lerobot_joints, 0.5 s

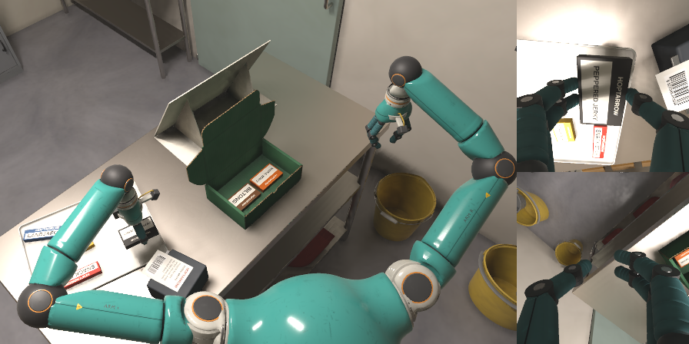R joints 147 83 -83 90 115 -115 -45, 479 -303 256, 1 -4 -100, 3 100 -3, 28, tips 0 -23 146, 12 22 147, -12 22 147. L joints 104 110 -60 117 110 -95 56, 410 388 98, 2 0 -100, -94 -34 -2, 54, tips 0 36 145, 12 -36 147, -12 -36 147. Torso joints 361. Base. Camera -256 178 1158, 60 -11 -79, -18 -98 0
{"right_j1.pos": 146.6, "right_j2.pos": 82.7, "right_j3.pos": -82.7, "right_j4.pos": 89.8, "right_j5.pos": 115.1, "right_j6.pos": -114.7, "right_j7.pos": -45.3, "right_grip.pos": 22, "right_thumb_x.pos": 0.0, "right_thumb_y.pos": -22.7, "right_thumb_z.pos": 145.6, "right_index_x.pos": 11.5, "right_index_y.pos": 21.8, "right_index_z.pos": 146.9, "right_middle_x.pos": -11.5, "right_middle_y.pos": 22.2, "right_middle_z.pos": 146.9, "left_j1.pos": 104.0, "left_j2.pos": 109.8, "left_j3.pos": -60.2, "left_j4.pos": 116.9, "left_j5.pos": 110.4, "left_j6.pos": -94.8, "left_j7.pos": 56.0, "left_grip.pos": 43, "left_thumb_x.pos": 0.0, "left_thumb_y.pos": 35.5, "left_thumb_z.pos": 145.3, "left_index_x.pos": 11.5, "left_index_y.pos": -35.7, "left_index_z.pos": 146.7, "left_middle_x.pos": -11.5, "left_middle_y.pos": -35.7, "left_middle_z.pos": 146.5, "t1.pos": 361.5, "forward.pos": 0.0, "left.pos": 0.0, "turn_left.pos": 0.0}

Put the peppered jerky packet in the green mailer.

{"right_j1.pos": 146.8, "right_j2.pos": 82.7, "right_j3.pos": -82.6, "right_j4.pos": 89.7, "right_j5.pos": 115.1, "right_j6.pos": -114.8, "right_j7.pos": -45.4, "right_grip.pos": 22, "right_thumb_x.pos": 0.0, "right_thumb_y.pos": -22.8, "right_thumb_z.pos": 145.5, "right_index_x.pos": 11.5, "right_index_y.pos": 21.7, "right_index_z.pos": 146.9, "right_middle_x.pos": -11.5, "right_middle_y.pos": 22.6, "right_middle_z.pos": 147.0, "left_j1.pos": 117.1, "left_j2.pos": 90.1, "left_j3.pos": -59.9, "left_j4.pos": 119.6, "left_j5.pos": 113.3, "left_j6.pos": -101.6, "left_j7.pos": 89.3, "left_grip.pos": 31, "left_thumb_x.pos": 0.0, "left_thumb_y.pos": 19.7, "left_thumb_z.pos": 142.2, "left_index_x.pos": 11.5, "left_index_y.pos": -22.8, "left_index_z.pos": 144.7, "left_middle_x.pos": -11.5, "left_middle_y.pos": -22.9, "left_middle_z.pos": 144.6, "t1.pos": 360.6, "forward.pos": 0.0, "left.pos": -0.2, "turn_left.pos": 0.0}
